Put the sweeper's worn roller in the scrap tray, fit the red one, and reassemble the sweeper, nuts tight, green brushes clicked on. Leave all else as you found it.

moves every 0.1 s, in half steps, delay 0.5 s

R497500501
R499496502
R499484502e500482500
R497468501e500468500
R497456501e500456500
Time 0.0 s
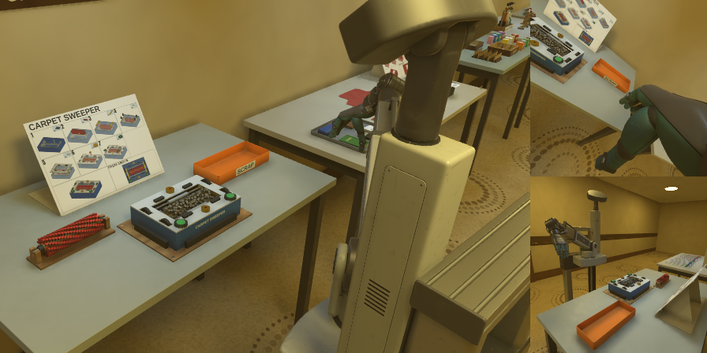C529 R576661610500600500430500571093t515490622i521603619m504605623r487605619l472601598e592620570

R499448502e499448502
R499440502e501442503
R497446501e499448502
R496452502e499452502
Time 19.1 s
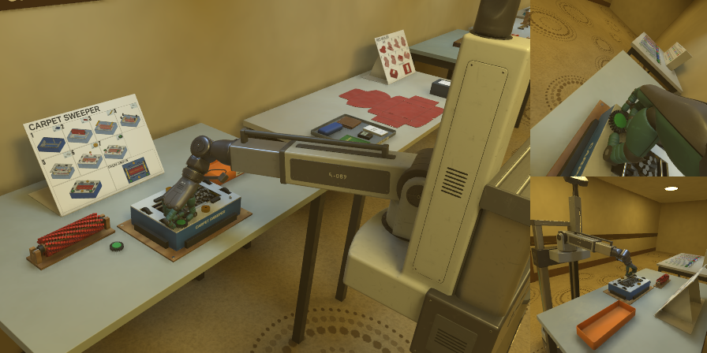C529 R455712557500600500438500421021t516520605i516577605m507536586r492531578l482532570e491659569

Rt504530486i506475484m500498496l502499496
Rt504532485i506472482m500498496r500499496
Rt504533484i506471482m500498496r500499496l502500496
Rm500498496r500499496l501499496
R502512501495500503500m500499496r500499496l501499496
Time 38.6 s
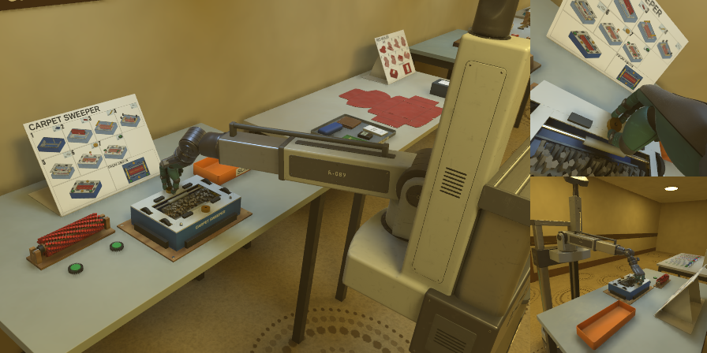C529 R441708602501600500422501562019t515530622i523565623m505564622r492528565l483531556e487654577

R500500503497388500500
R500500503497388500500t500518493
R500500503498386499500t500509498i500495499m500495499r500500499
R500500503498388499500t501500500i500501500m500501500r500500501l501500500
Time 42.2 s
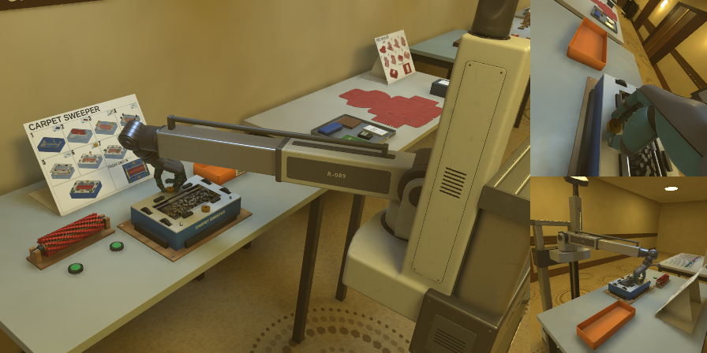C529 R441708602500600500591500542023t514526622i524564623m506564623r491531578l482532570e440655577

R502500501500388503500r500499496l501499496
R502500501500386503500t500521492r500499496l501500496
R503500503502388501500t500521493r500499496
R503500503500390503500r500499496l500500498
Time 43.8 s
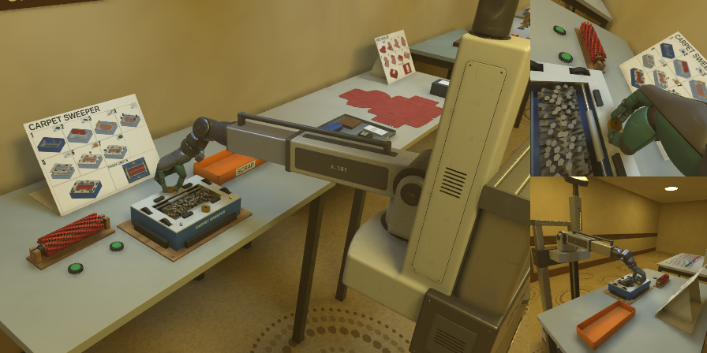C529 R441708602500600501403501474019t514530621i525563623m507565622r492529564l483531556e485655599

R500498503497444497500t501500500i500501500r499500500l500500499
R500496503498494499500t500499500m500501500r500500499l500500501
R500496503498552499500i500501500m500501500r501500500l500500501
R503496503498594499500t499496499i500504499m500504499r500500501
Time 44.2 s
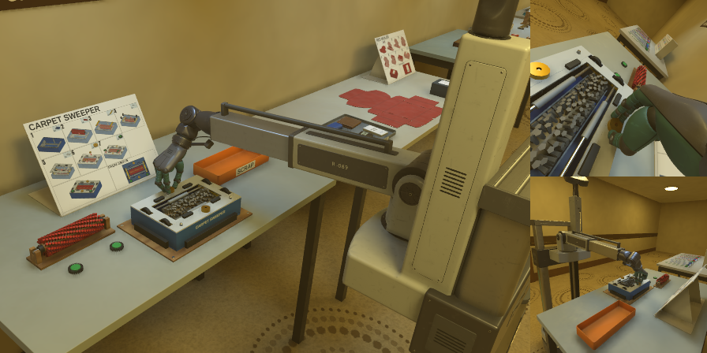C529 R441708602500600501454501411020t514529621i524563623m506565622r492529564l483531556e467655613

R503496503500610500500i500505499m500504500
R502496501500614503500
R502498501500612503500t501499500r500500503l500500502
R502498501500612500500t501500501l500500505
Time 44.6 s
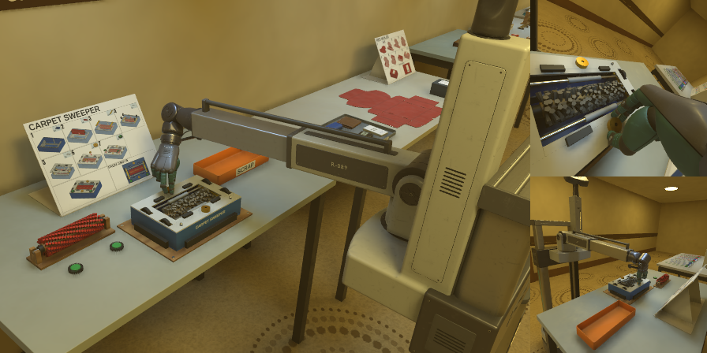C529 R441707602500600500471500404024t514527622i525566623m506567623r492529564l483531556e465655614

R502500501502614501500i499501501r500502509l500500508
R500500500502614501500r500501505l500501510
R500498500502610501500m500501500l500501508
R497498500503608503500r499501503l500500505
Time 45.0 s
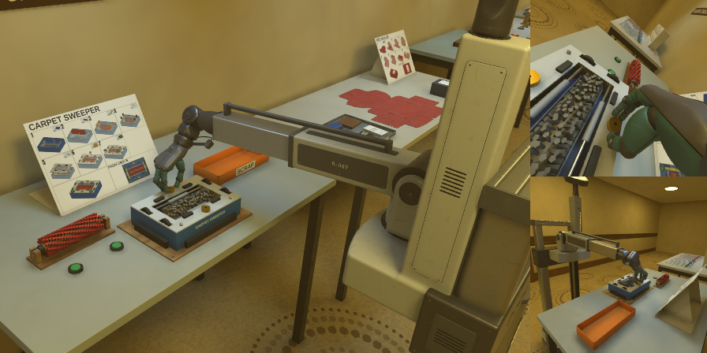C529 R441707602501600500411500455032t514524621i525570622m506571623r492529566l483531557e483654602

R497500500503606503500r499501503l500501504
R499500502502608501500r500501503
R499498502503610500500
R497498503503612500500r500500501
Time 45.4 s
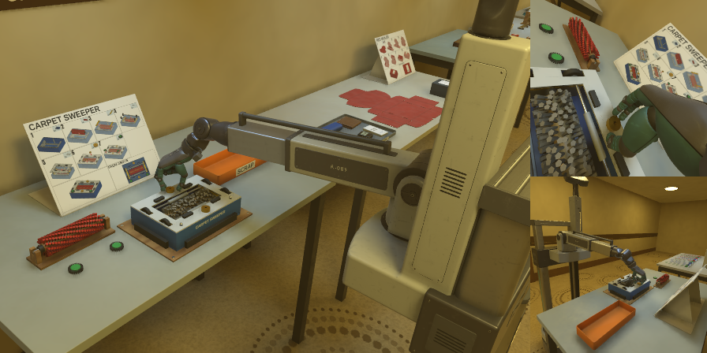C529 R441707602501600499404502527032t515524622i524572623m506571623r492530573l482532566e489654583

R499498504501614498500
R500500503501614498500
R499502502501614498500
R500502503500614497500t500502500i500495500m500499500
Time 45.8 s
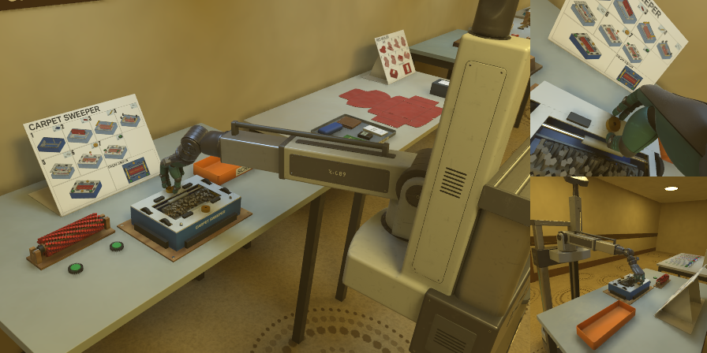C529 R441707602500600499460501591033t515524622i524572623m506572623r492531578l482532570e478654568

R500502503500612497500t500505500i500492500m500495500
R499502502500606497500i500492499m500492500
R500502503500566497500t501500500m500495500
R500500503498526499500t501499500i500499500m500495500
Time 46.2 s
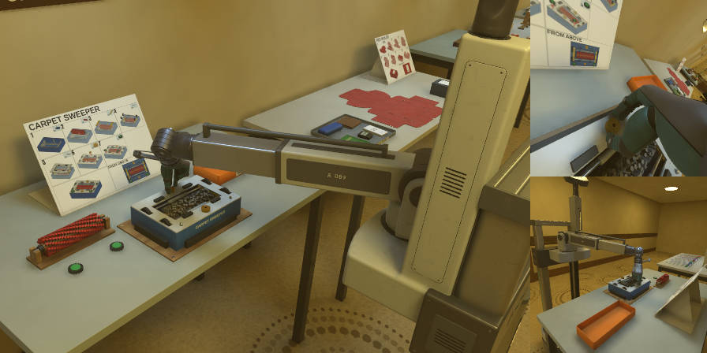C529 R441707602499600500532500595033t515524622i524572623m506572623r491531578l482533570e457654566

Rt501506499i500498500m500499500r500500499
Rt501515496i499494499m500495498r500499496l501499497
Rt502516495i499492498m499494497l502499496
Rr500499496
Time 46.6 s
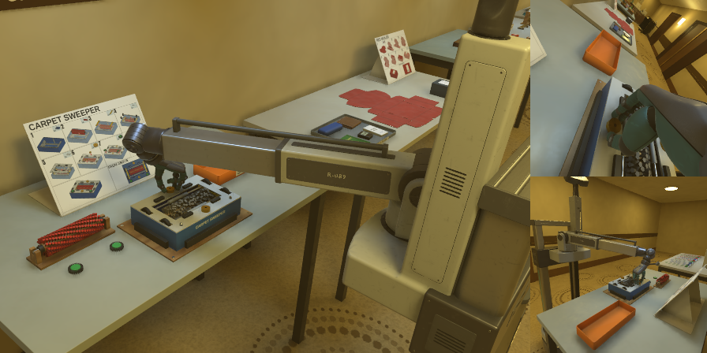C529 R441707602500600501589500547024t514526622i524564623m506566623r491531578l482533570e441655576

R502500501500474500500t501516495i498490498m500492497r500499496l502500496
R503500503500430500500r500499496l501499496
R503500503500400500500t501516495r500499496l501499496
R502500501500390500500t502519494i498489497m499491497r500499496l501499496
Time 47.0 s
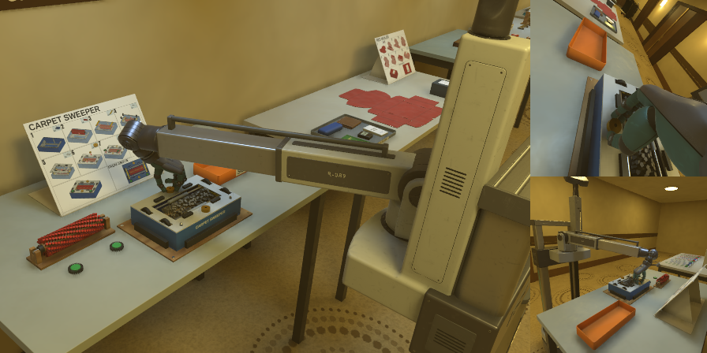C529 R441707602500600501591500542021t515528622i524563623m506564623r492531576l482532569e440655577

R502500501500388500500t502522492r500499496l501500496
R502500501500388500500i498488497r500499496
R502500501500388500500r500499496l500500498
R503500500500386503500r500500496l500500498
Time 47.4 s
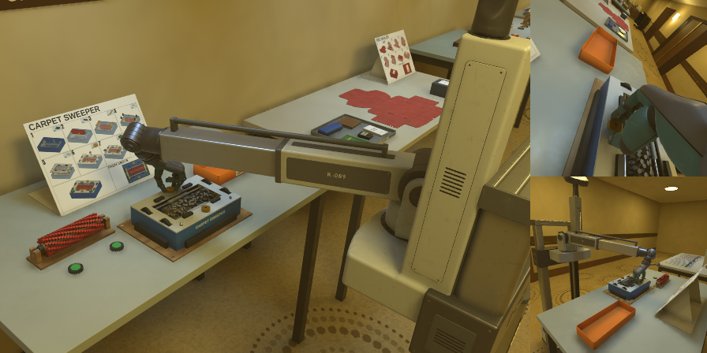C529 R441708602500600500572500569020t515528622i524562623m506564622r492529572l483531563e449655569

R503500500500388503500
R504500501499390502500
R503500503499392502500t501521493m500491496r500501497
R503500503500394503500
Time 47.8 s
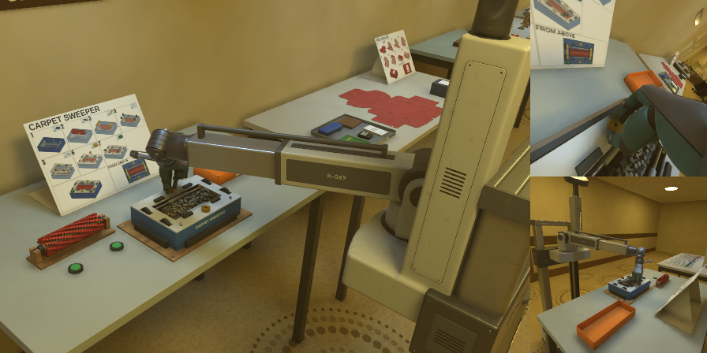C529 R440708602501600500488500599019t516528622i524563623m505563622r492528568l484530558e470655565

R505500504499392502500
R505500504499390502500
R502500504499388502500
R502500504497388500500
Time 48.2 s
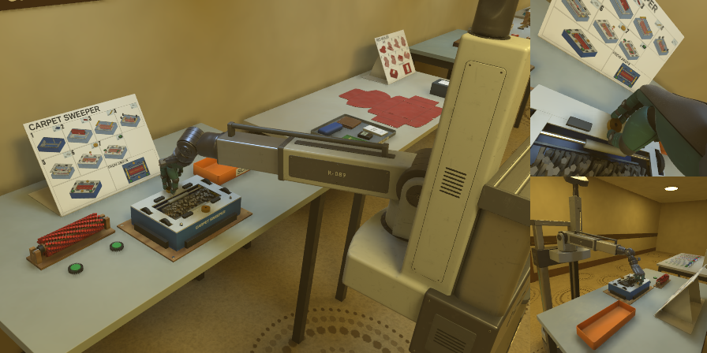C529 R440708602501600500425501567019t515529622i524563623m505563623r492528565l483530557e486654576

R502500504497386500500
R500500506497386500500
R500500506496386499500t500513496i499493498m500494498r500500499
R499500504497386497500t500502500i500499500m500499500r500500499
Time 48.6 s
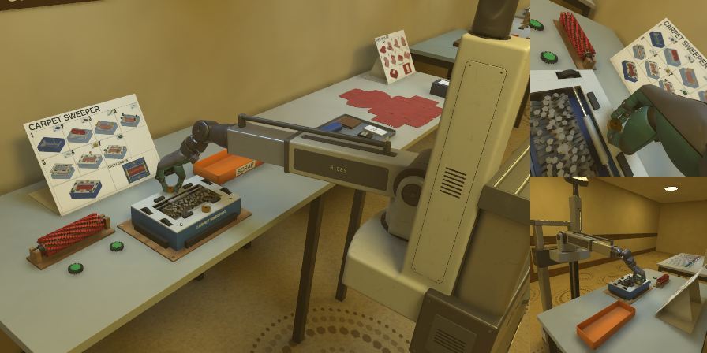C529 R441707601501600501401501483019t515529622i524562623m505564622r492529564l483531556e487654594

R499500504498404499500t500499500i500501500m500501500r499500500
R499500504498448499500r499500500
R500498503498500499500t499499500m500501500r500500499
R503496503498556499500i499500500m500501500r500500499
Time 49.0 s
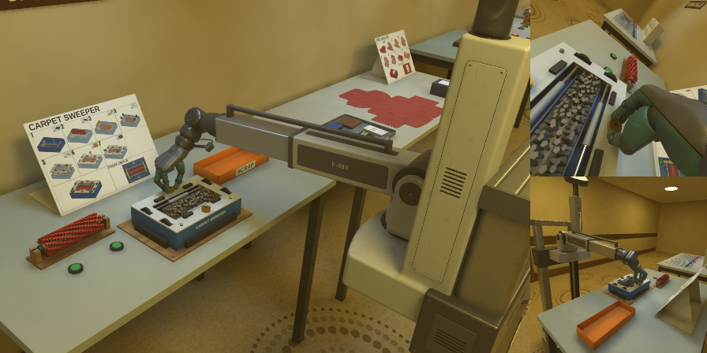C529 R441707602499600501438501422019t515529622i524563623m505563622r492529564l483531556e472655611

R503496503498596499500t500496500i499503500m500504500
R502496504500610500500i499508500m500507500r500500503l500501504
R502496504502614501500i500508499m501506500l500500505
R502498501500612503500t500499500i500504499m501502500r499502509l499501509
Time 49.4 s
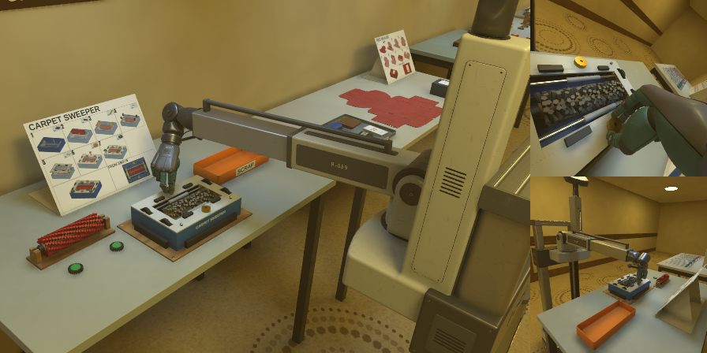C529 R441707602500600500483500401023t515527622i524565623m505565623r492529565l483530556e461655614

R500500500500614503500i500500499l500500505
R502500501502614501500r499501504l500500506
R500500500502612501500t500501500r500501503l500500505
R500498500502610501500r500501503
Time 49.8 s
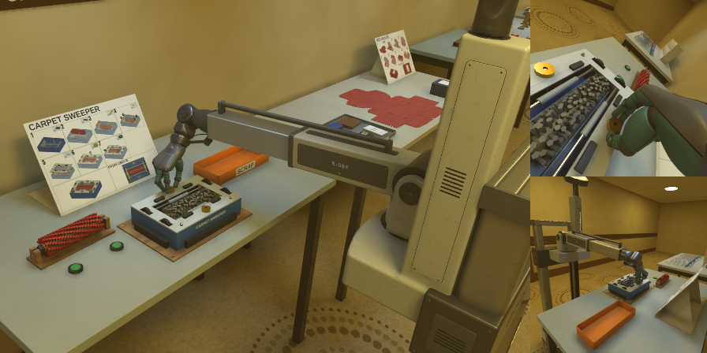C529 R441707602501600500427501431032t515523622i523571624m505571623r492529567l483531558e479654606

R500498500502608501500r500501503
R499498502503608503500l500501502
R499500502503608500500
R499500502503610500500
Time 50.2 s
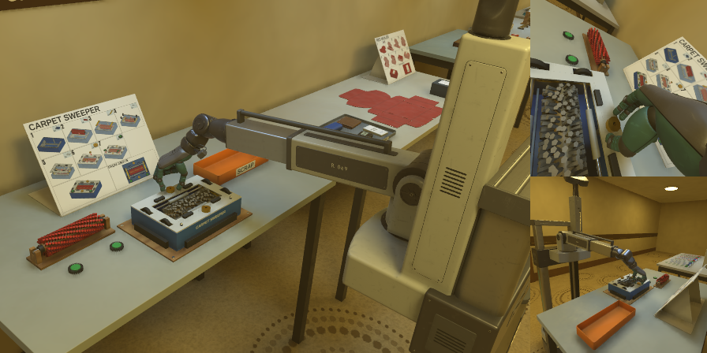C529 R441707602501600499400501508034t515523622i523572623m506571623r491530574l482531566e489654587

R497498503503612500500l500501501
R497498503501614498500
R500500503501614498500
R500502503500612497500
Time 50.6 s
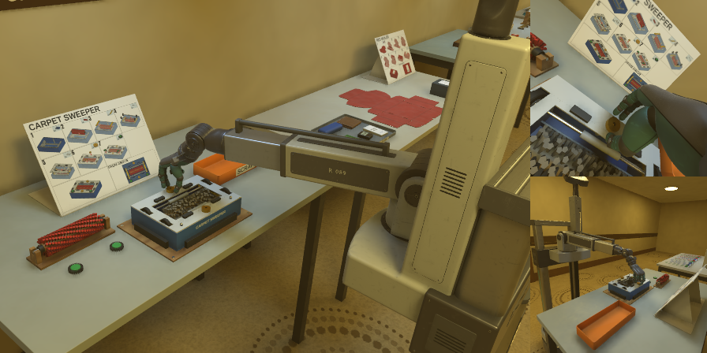C529 R441707602500600499436501577033t515524622i523572623m506571623r491531578l482531569e482654570

R500502503500614497500t500503499m500498500
R499504502500614497500t500506499i501496500m500495500
R499502502500602497500t500505500i501492500
R500500503498562496500t500504500i500491500m500495500
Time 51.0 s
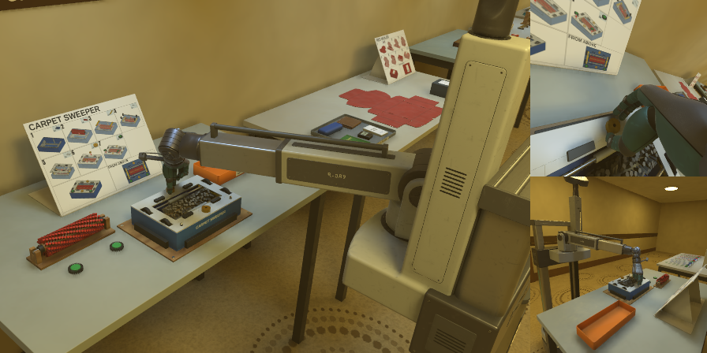C529 R441707602499600500513501599033t515524622i523572623m506571623r491532578l482532570e462654565

R502500504498522496500t500498500i500496500m500495500
R502500501498504499500t501501500m500499500
Rt501511497i499498499m500497498r500499498l501500499
R502500501500490500500t502518494i499494498m500495497r500499496l502499496
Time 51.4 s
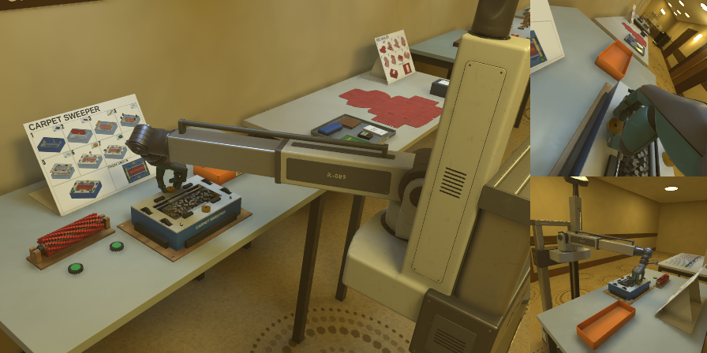C529 R441707602499600501582500558027t515527622i524570623m506568623r491532578l482532570e442655574

R500500503500450500500t501513496i499496499m500495498
R502498501500410500500t501514496i499495499m500494498r500499496l502499496
R503498503500390500500t501515496i499494499m499493498r500499496l501499496
R503498503500388500500t500517494i499492498m499492497r500499496l501499496
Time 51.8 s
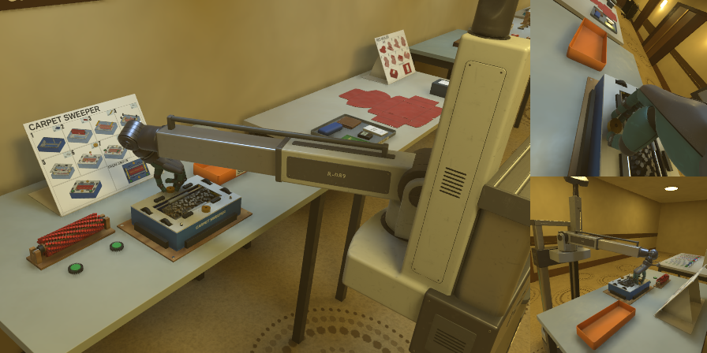C529 R441707602500600500591499542024t515526622i524565623m506566623r491532578l482532570e440655577

R503500503500388500500t500520493i499492498m500492497r500499496l501500496
R503500503502386501500t500521492i499492498m500491497r500499496l501500497
R503498503502386501500r500499496l501500497
R503500503500388503500r500499496l500500498
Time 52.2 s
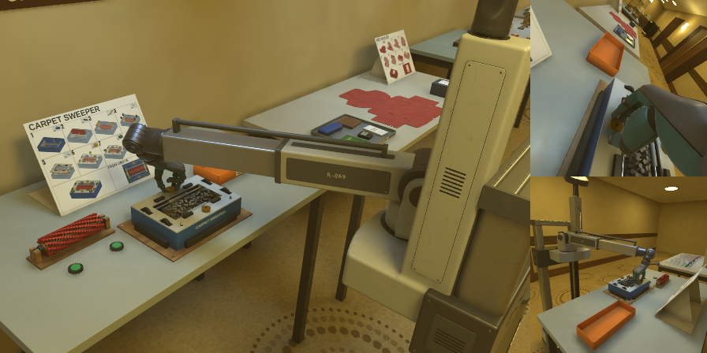C529 R440708602500600500563500577021t516529622i524564623m506565622r492530574l483531565e452655568

R503500503500388503500
R503500503500392503500t499520493r500500496l500501499
R502500504499392502500
R503500505499392502500
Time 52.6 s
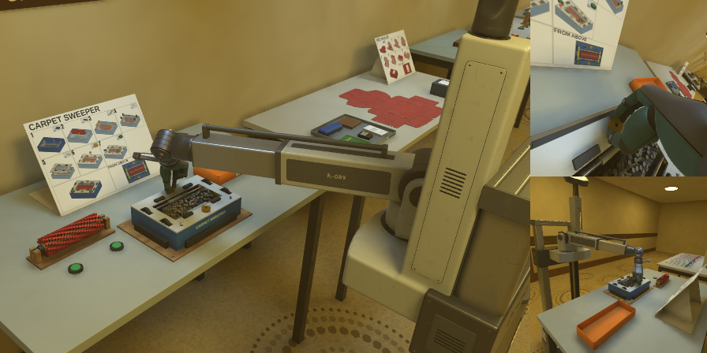C529 R440708602501600500486500599020t516529622i524563622m506565622r492529570l484530560e473654566

R502500507499390502500t498519493m500490496r500500497
R500500506499388502500
R499500504499388502500
R499500504497388500500
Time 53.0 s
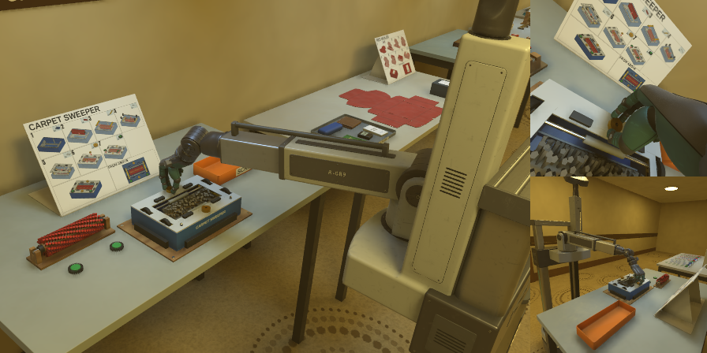C529 R441708601501600500418501558019t516530621i524564623m506565623r492528566l483531558e488654578

R498500506497388500500
R498500506497386500500
R499500504497386500500
R497500503498390499500
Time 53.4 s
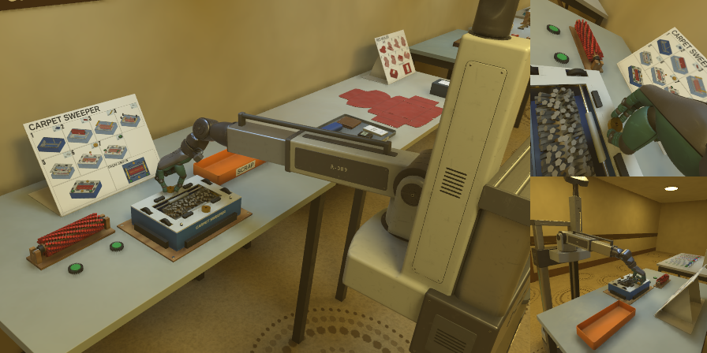C529 R441707601501600501402501480019t516530622i524564623m506565623r492528565l483531557e486654598

R497500503497428497500
R496500502497472497500
R499500502
hold
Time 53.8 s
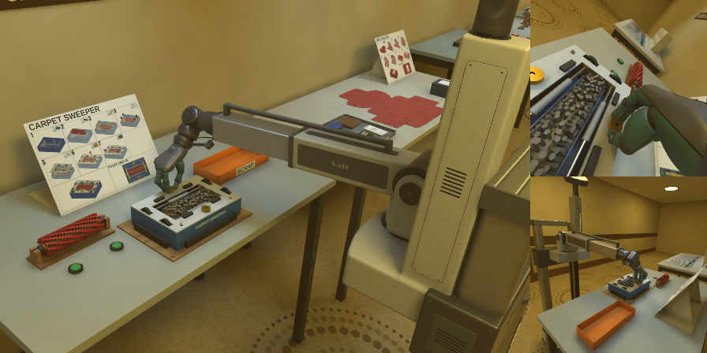C529 R441707602500600501448501415019t515530621i524563623m506566623r492528565l483531557e469655612

hold
R499496502
R499492502
R499488502
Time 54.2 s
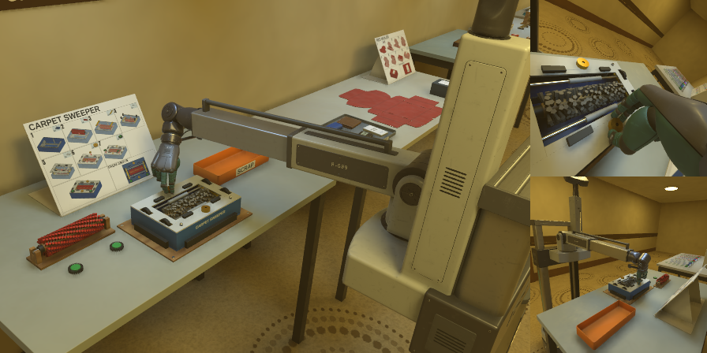C529 R441707602500600500488500401019t514530621i524563623m506566623r492528565l483531557e460655615

R499488502
R499488502
R502488501t503518494m500488495
R502492501
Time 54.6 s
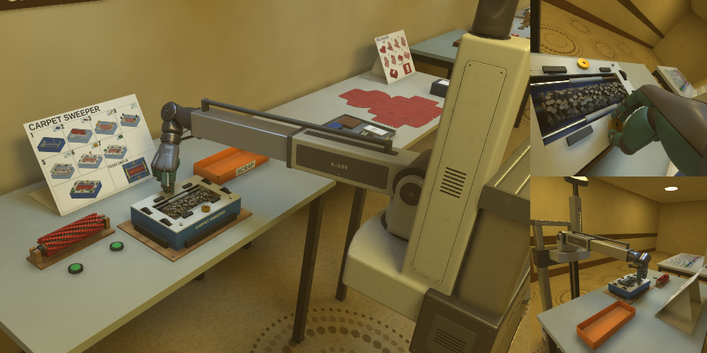C529 R441707602501600500488500401019t514530621i524563622m506566623r492528565l483531557e460654615

R502496501
hold
hold
hold
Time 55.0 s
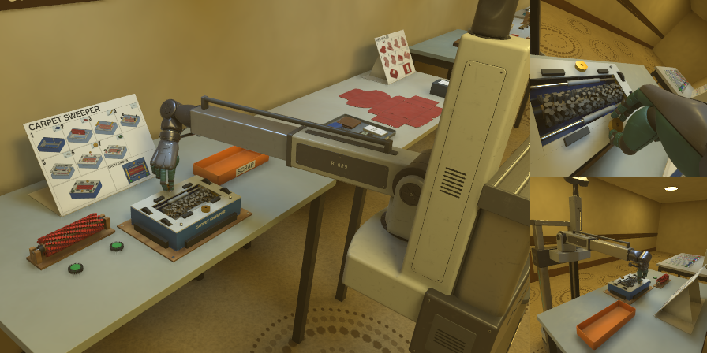C529 R441704602501600500488500401019t512530621i524563622m506567623r492528565l483531557e460652615

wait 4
R491482495500504503500
R481466491502514504500
R469472487502538504500t504518493
R459488486500560506500
R452498482499570504500
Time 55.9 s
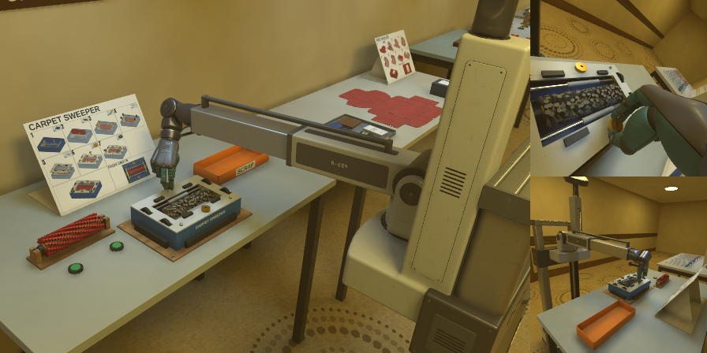C529 R441704602501600500488500401019t513530621i524563622m506566623r492528565l483531557e460652615

R445498478499572502500
R440498477497574500500
R440498477497574500500
R440500477499572502500
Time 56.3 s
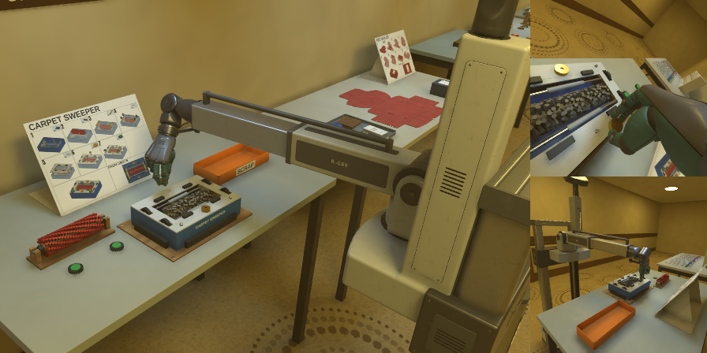C529 R434699599498600501463500407019t515530621i524563622m506566623r492528565l483531557e462648611

R440500477500572500500
R440500477500574500500
R442500479500576500500
R450504481500574503500t501518494i498492498
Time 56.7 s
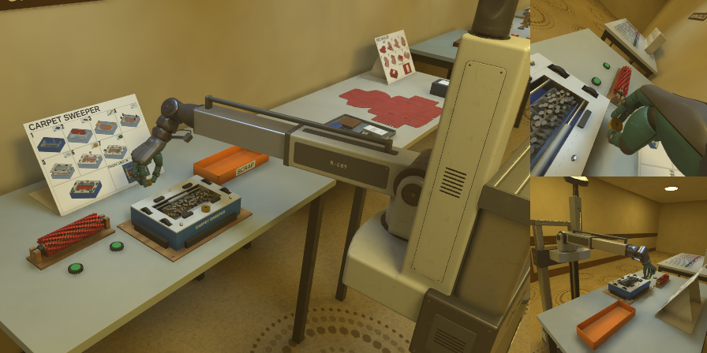C529 R422699594499600500420500439019t515530621i524563622m506566623r492528565l483531557e463648600

R456510483500570503500
R458532485502554501500
R459558486502536501500
R475580492502516501500
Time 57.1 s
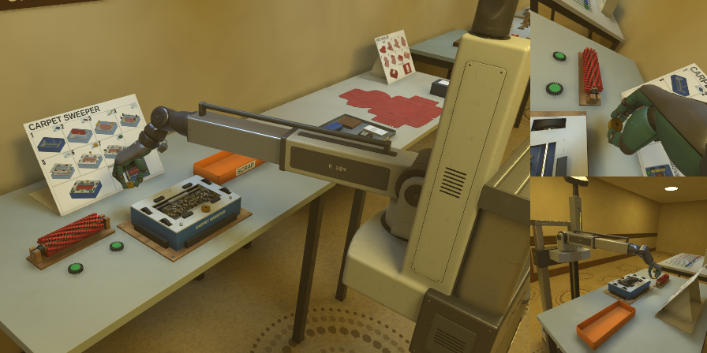C529 R409699589501600500401501489019t515530621i524563622m506566623r492528565l483531557e458648584

R491590498
R500582503
R502564501
R502536501
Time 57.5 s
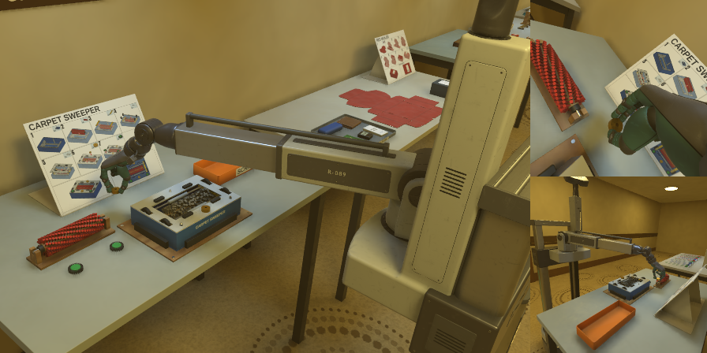C529 R399709585500600500405500530019t515530622i524563623m506566622r492528565l483531557e451654572

R502516501t501514496i499494499m500491497l501500500
Rt500505499i500498500m500497499r500500499l501500500
Rt500499500i500501500m500501500r500500501l500500501
Rr500500501l500500501
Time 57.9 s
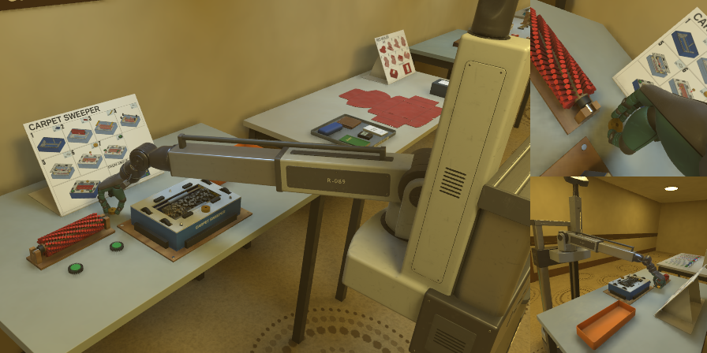C529 R399724585500600500405500531019t515530622i524563623m506566622r492528565l483531557e449669571

Ri500501500m500501500r499500500
Rt500500499i500501500m500501500r500500499
Rt500497500i500503500m500503500
Rt500493500i500507500m500507500r500500503l500500503
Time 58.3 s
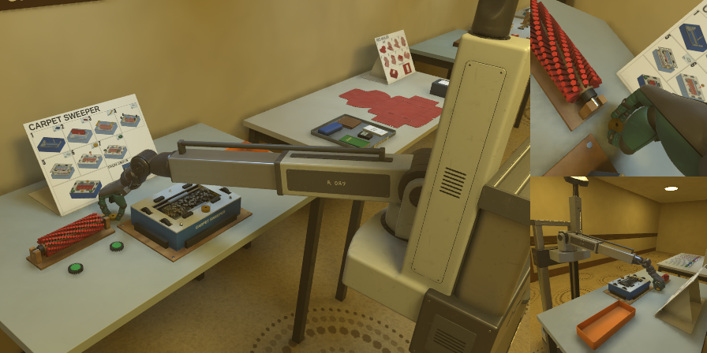C529 R399726585500600500405499531022t515529622i524564623m506567623r492528565l483531557e449671570

Ri500507500m500506500r499501506l500500505
Ri500505500m500503500l499501509
Rl499501506
Ri500501500r500501503
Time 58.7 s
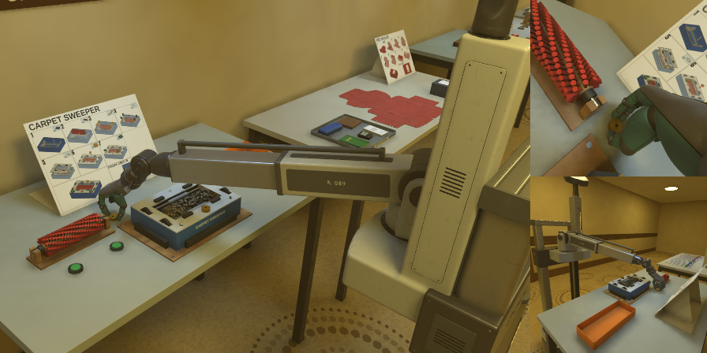C529 R399726585500600500405499531027t515526622i524567623m506570623r492528565l483531557e449671570

Rr500501503l500501502
Rr500501503l500501502
Rr500501503l500501502
Rr500501503l501500504
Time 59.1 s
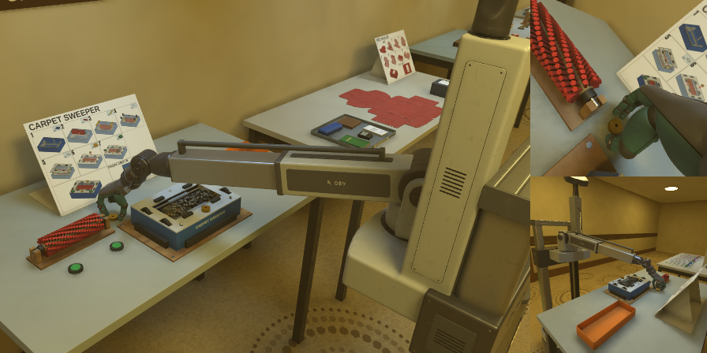C529 R399726585500600500405499531038t515521622i524573623m506574623r491530573l482532565e449671571

hold
R500494500l500500503
R502470501
R502442501
R503416503
R507408501500502500500
R524414500500514500500
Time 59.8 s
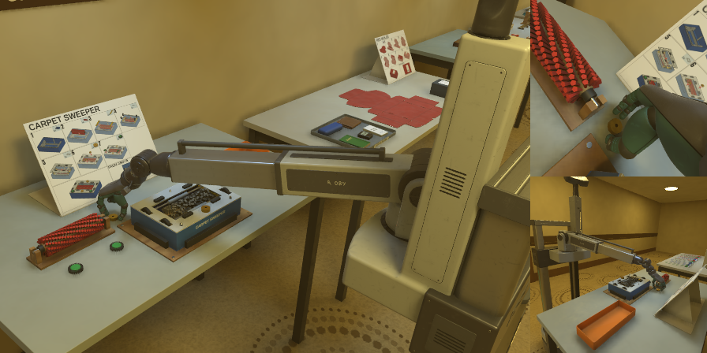C529 R399726585500600500405499531038t515521622i524573623m506574623r491531578l482532569e449671570

R542430497500528500500t500501500m500499500
R551454496498546499500t501505499i499498500m500497499r500500499l501500500
R554476496498562499500t500501500i500499500m500499500r499500500
R561492494500570500500r499500500
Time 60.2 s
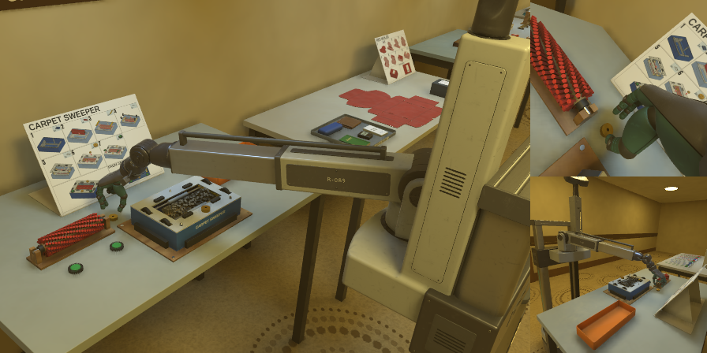C529 R399712585499600500405499531038t515521622i524573623m506574623r491531578l482532570e450657570

R568498495501572498500i500501500r500499500l500500501
R572500494501574498500r501500500
R576502495501574498500
R575504493501572498500r500500499
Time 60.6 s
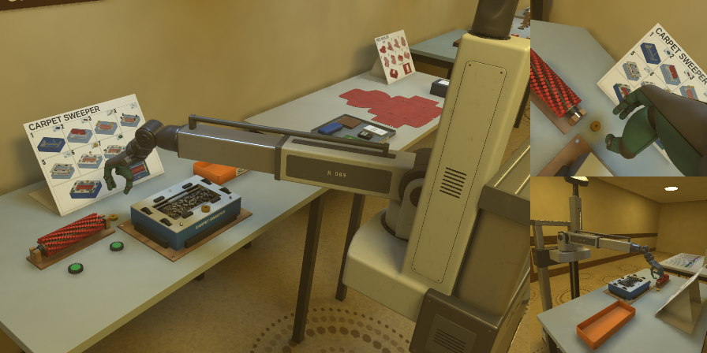C529 R409699584500600500420500560034t515524621i524572623m506572622r491531578l482532570e458647562

R576504495500574497500
R576504495498574499500
R575504493498572499500
R575504493500572497500
